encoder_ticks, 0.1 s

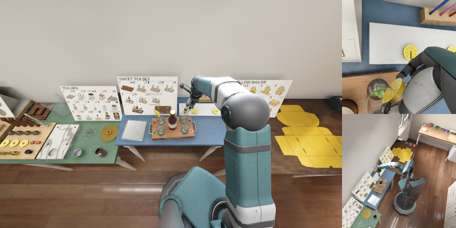R joints -51 44 83 54 48, 385 453 142, -60 -3 -80, 80 3 -60, 31, tips 15 14 124, 15 78 125, 6 44 71. Torso joints 674. Base. Head 44 57. Camera -10 222 792, 38 38 -84, 70 -71 0
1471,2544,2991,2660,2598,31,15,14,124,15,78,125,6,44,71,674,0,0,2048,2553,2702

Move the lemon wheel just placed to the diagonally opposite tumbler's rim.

1471,2546,2995,2654,2598,16,15,17,124,15,74,125,6,44,71,674,0,0,2048,2553,2702
